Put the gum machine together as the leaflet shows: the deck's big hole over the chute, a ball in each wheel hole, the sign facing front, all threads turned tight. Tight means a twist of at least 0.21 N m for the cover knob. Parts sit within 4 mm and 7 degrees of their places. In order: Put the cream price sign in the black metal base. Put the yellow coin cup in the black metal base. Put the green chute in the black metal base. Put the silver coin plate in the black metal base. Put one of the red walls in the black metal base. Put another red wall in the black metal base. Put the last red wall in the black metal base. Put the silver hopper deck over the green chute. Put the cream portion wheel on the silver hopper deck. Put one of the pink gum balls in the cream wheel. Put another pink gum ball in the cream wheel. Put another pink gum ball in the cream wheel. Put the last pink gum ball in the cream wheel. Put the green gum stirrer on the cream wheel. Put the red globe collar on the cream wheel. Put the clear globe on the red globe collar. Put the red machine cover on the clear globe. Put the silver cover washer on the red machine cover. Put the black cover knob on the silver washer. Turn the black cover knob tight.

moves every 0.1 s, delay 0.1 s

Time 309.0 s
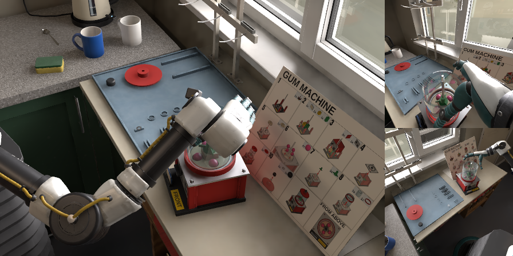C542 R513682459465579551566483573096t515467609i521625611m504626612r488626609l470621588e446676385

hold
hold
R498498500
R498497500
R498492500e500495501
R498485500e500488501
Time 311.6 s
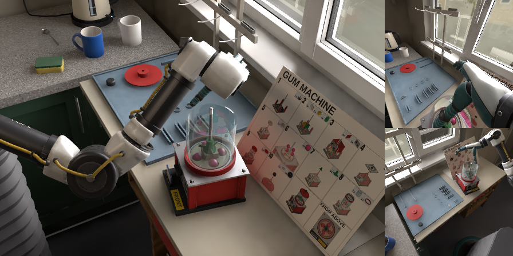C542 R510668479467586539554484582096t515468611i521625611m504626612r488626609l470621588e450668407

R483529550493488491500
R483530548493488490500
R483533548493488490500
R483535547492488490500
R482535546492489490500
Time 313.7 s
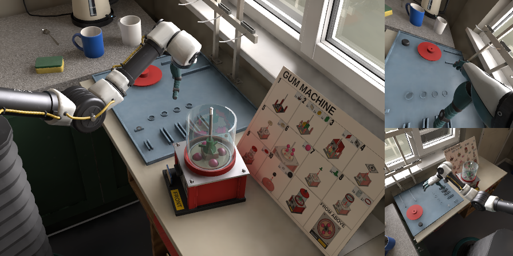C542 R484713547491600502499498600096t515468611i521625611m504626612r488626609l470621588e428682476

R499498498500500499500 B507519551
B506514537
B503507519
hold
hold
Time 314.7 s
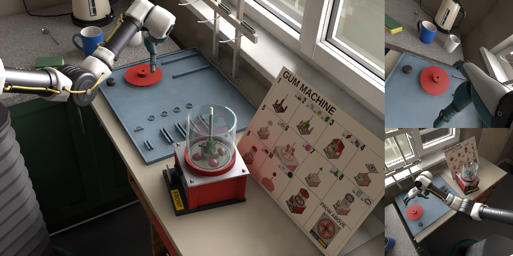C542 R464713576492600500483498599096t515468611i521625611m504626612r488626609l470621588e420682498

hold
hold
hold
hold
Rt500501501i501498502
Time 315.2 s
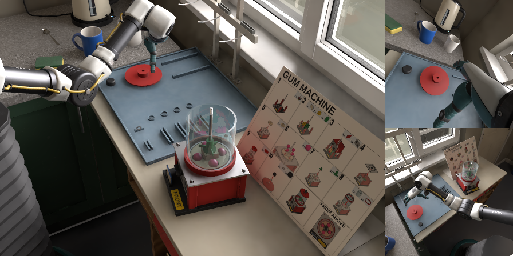C542 R464713576492600500483498599096t515468611i521625611m504626612r488626609l470621588e420682497

Rt500506505i501493507m500496504r499486505l500496504
Rt500513509i502488510m501489509r499445503l502469517
Rt501516510i502483511m502486510r501419475l506432508
Rt501514507i502486507m502484509r503433456l508424475
Rt501509504m501490505l506450458
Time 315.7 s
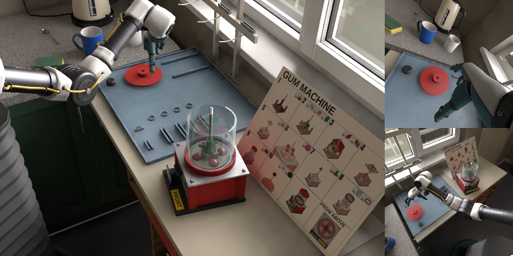C542 R464713576492600500483498599096t515481620i523611622m506614621r488556601l474571604e420682497

Rt499504501i500497501l502485466
Rt499502501l501499488
Rr500500494l501500494
hold
Rr500500498l500500498
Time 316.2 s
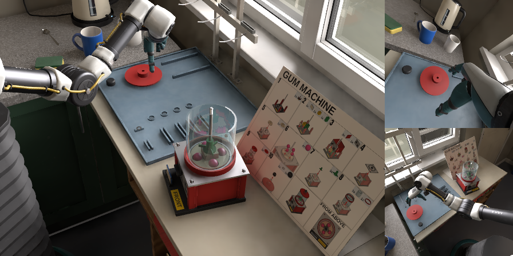C542 R464713576492600500483498599096t515488623i524606624m506607625r490540568l479539561e420682497

Rr500500499l500500499
Rt500502501i500497501m500497500
R492497508502499499500t500511501i500484501m500487500
R484496519505496498500
R479506527504494496500t500513500i500488500m500487500
R479521528500493494500t500512500i500489500m500488500
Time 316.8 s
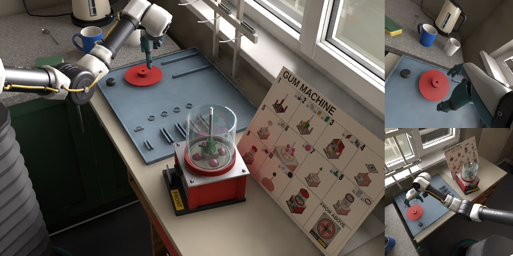C542 R460713581493600504480495598080t515498624i523591625m506595625r490540566l479539559e418682499

R484529520497494495500t500513500i500494500m500488500
R490528510497496496500t500508500i500495500m500495500
R496519502t500501500i501500500
R498510500499500498500t500505500i500496500m500498500r500501499
R499501499500500499500t500501500i500499500m500499500
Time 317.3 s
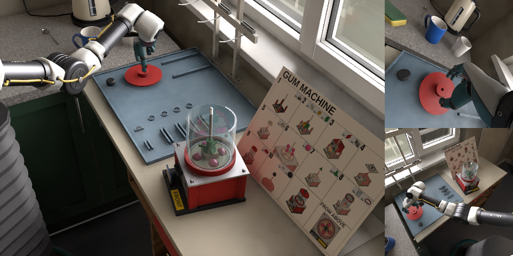C542 R455726588500600500472500596059t515510624i524583625m506584625r490540566l479539559e413679505

R498498500t500508500i499496500m500496500l500500499
Rt500499500i500500501m500499500r500500501l501500500
Rt500499500i501500500r500500501
Ri500501500l500500501
hold
hold
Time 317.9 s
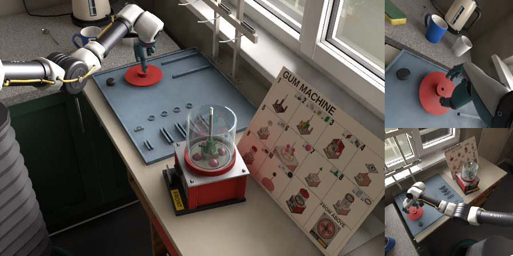C542 R456726588500600500472500596054t515513624i524581626m506582625r490540566l479539560e413679506

R498507499
R498515500
R498518500
R499514500500500500500
R499508499
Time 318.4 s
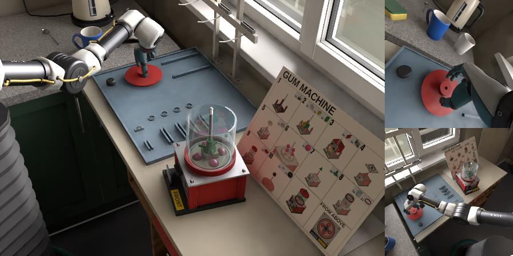C542 R455732588500600500472500596054t515512624i523581626m506582625r490541566l478539560e413678506

hold
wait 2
Rt500505500i500495500m500495500
hold
R498498500t500505500i500495500m500495500
Rt500504500i500495500m500495500
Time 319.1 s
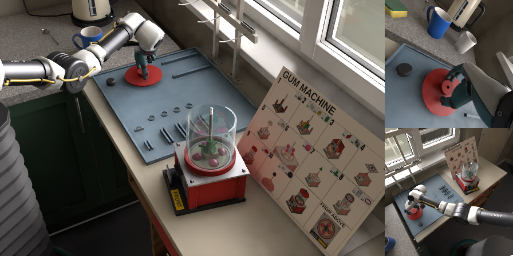C542 R455734588500600500472500596047t515516624i523578626m506578625r490541566l478539560e413678506

Rt500504500i500494500m500495500
Rt500504500i500494500m500495500
Rt500504500i500494500m500495500
Rt500504500i500494500m500495500
Rt500499500i500499500m500495500
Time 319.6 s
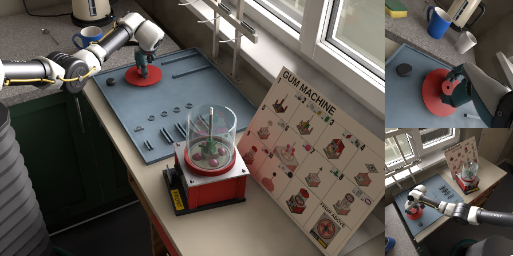C542 R455734588500600500472500596035t515521624i523570626m506571625r490541566l478539560e413678506

Rt500504499i500497499m500499499
Rt501512497i499495498m500497498r500500497l501500498
Rt501519496i499492498m500495498l501500497
Rt501514498i499494499m500495499r500500497
Rt501513498i499493499r500500497l501500497
Ri499492498m500493498r500500497
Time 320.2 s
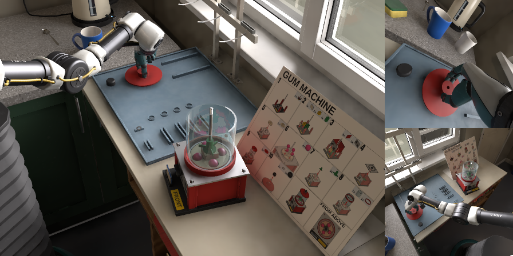C542 R455734588500600500472500596031t515523624i524569625m506570625r490540564l479539557e413678506

Rt501513497r500500497l501500498
Rr500500497l500500498
R499497499t501514497i499492498l500500498
R501490497r500501497l500500498
R505481494t501515496l500501498
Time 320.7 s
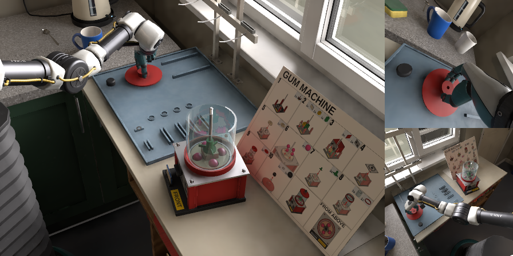C542 R455733588500600500472500596031t515523624i524568625m506569625r490540559l479539554e413678506

R512473486500501500500r500501498
R518470476500502500500t501517496i499491498m500492497l500501499
R524467466500503500500t501518496i499490498r499501499l500501499
R528463461500504500500
R530462458500504500500l500501499
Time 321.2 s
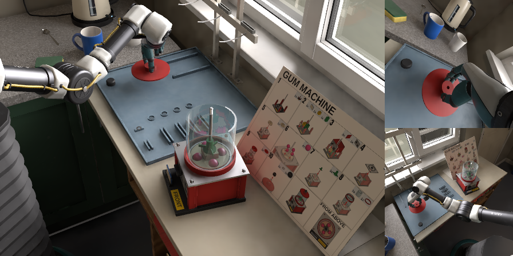C542 R464720578500600500475500597031t515523624i524568626m506569625r490542557l478541552e417682500

R530463456500504501500r500501499
R531463455500504501500
R531463455500504500500
R531463456499504500500
R531464456499504500500
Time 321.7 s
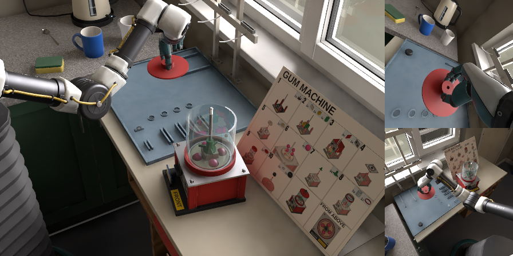C542 R481702555500600501482499598030t515523624i524568626m506569625r490543556l478542551e431683485

R531464456500505500500
R531464454500505500500
R531464454500504501500
R531465455500504501500
R531466455500505500500
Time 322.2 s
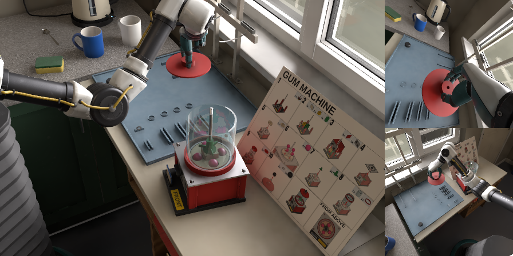C542 R497685533500600501490499600030t515523624i524568626m506569625r490543556l478542551e445675468

R531466455500505500500
R531466455499504500500
R532466454499504500500
R532468454500504499500
R532469454500504499500
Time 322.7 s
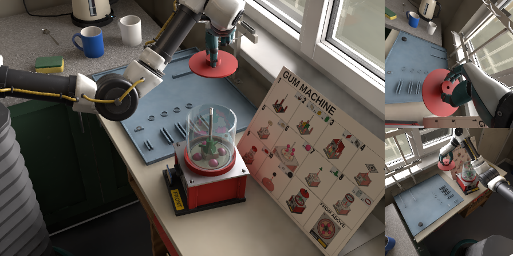C542 R516667508499600500499500600030t515523624i524568626m506569625r490543556l478542551e455657456

R531473457500504499500
R527478462499503500500
R521488469499502500500
R514496478
R506501488499501499500
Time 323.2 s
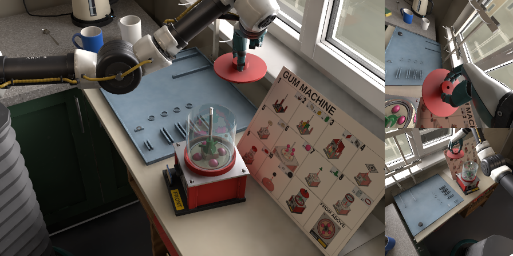C542 R529660491499600501503499600030t515523624i524568626m506569625r490543556l478542551e458640458

hold
hold
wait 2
R496498499
hold
R494498499t502518495r500501500
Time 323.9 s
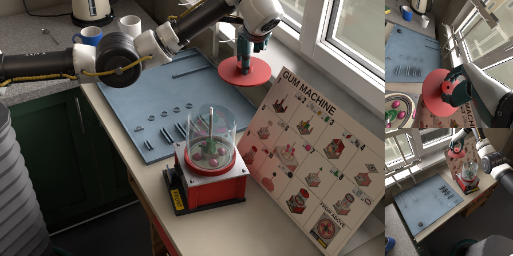C542 R531660489500600500504500600030t515523624i524568626m506569625r490543556l478542551e458636459

hold
hold
hold
B499501500
B491505500
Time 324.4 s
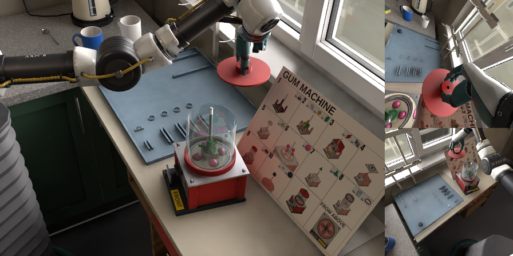C542 R530660489500600500504500600030t516523624i524568626m506569625r490543556l478542551e458638458

R495498499 B479511501
B469517501
B466518501
R490495496501500499500 B473514501
R496501501 B486507501
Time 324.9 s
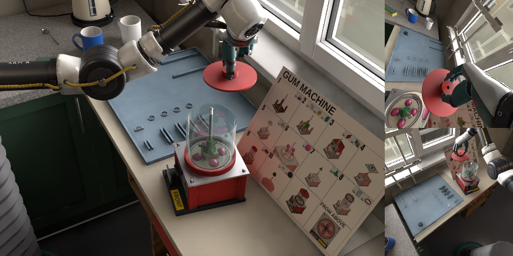C542 R517659481500600500503500600030t516523624i524568626m506569625r490543556l478542551e445639449

hold
R509507509
hold
hold
hold
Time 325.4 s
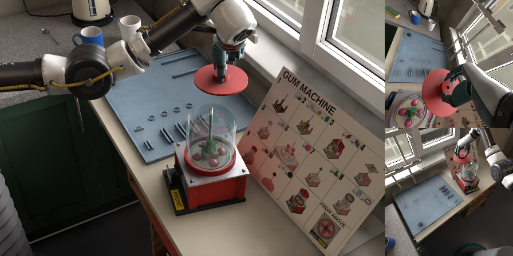C542 R517662482499600500503500600030t516523624i524568626m506569625r490543556l478542551e444638450

hold
hold
hold
hold
hold
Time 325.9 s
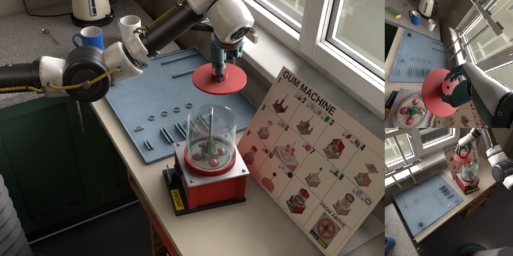C542 R515660481500600500503500600030t516523624i524568626m506569625r490543556l478542551e444639449

hold
hold
hold
hold
hold
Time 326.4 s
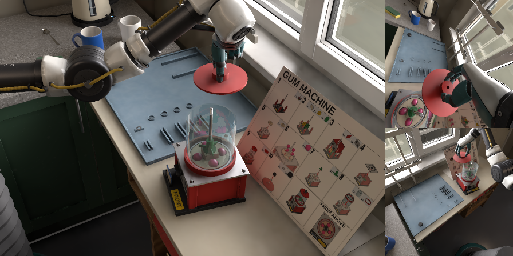C542 R516660481500600500503500600030t516523624i524568626m506569625r490543556l478542551e444639450

R494502490
R491506479501500500500
R488510468501500501500
R487510466
R487507468501500501500
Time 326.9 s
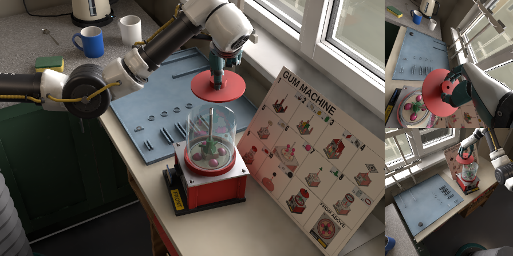C542 R514663475499600501503499600030t516523624i524568626m506569625r490543556l478542551e444646439

R488503473
R490503480
R493505487
R495504494
R497502498
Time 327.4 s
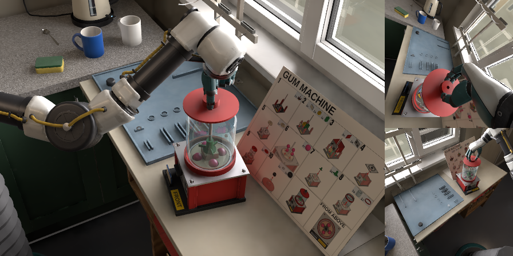C542 R510667463499600501503499600030t516523624i524568626m506569625r490543556l478542551e441648418

R498503500
R498505500
hold
hold
hold
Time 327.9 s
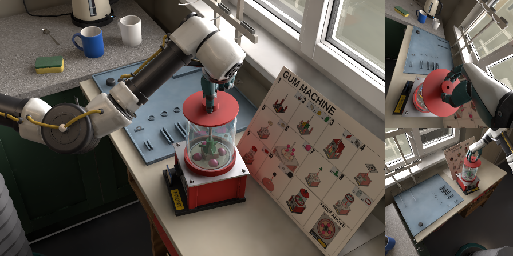C542 R509668462499600502503498600030t516523624i524568626m506569624r490543556l478542551e441648416

R498501500
R498500500
R498500499t501517496i498490497
R498500498
R499500499
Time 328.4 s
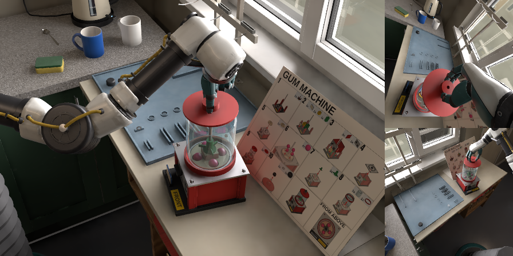C542 R510668462499600502503498600030t516523624i524568626m506569624r490543556l478542551e441648416

R500500501
R498500504
R497500504
R495501503
R494500500
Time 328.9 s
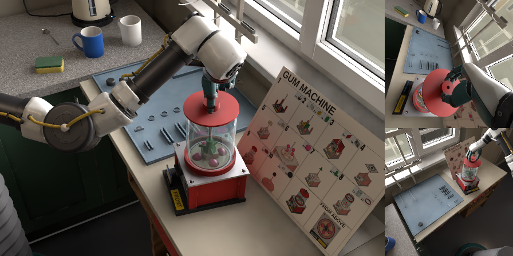C542 R510669462498600502503498600030t516523624i524568625m506569624r490543556l478542551e441649418

R494498497
R495497496
R497497496
R499498497
R498499498
